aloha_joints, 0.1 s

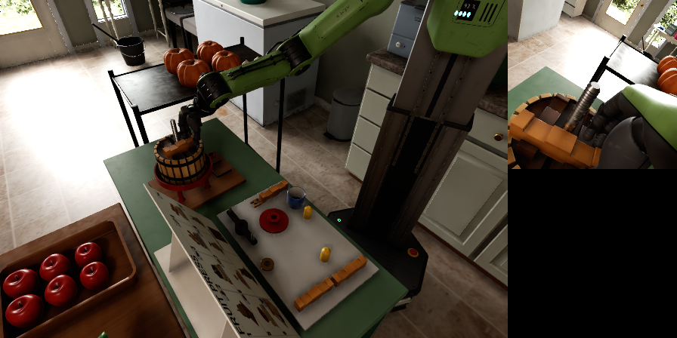R joints 20 41 70 -92 97, 459 -586 220, 11 -5 -99, -34 -94 1, 31, tips 15 23 124, 24 70 126, 7 69 125, -10 42 59. Torso joints 860. Base. Camera 973 -27 771, -61 -40 -68, -53 85 -2
[0.350, 0.712, 1.222, -1.610, 1.686, 0.32, 0.015, 0.023, 0.124, 0.024, 0.070, 0.126, 0.007, 0.069, 0.125, -0.010, 0.042, 0.059, 0.860, 0.000, 0.000, 0.000]

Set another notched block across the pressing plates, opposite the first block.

[0.350, 0.712, 1.222, -1.611, 1.686, 0.34, 0.015, 0.023, 0.124, 0.024, 0.071, 0.126, 0.007, 0.070, 0.125, -0.010, 0.041, 0.064, 0.860, 0.000, 0.000, 0.000]
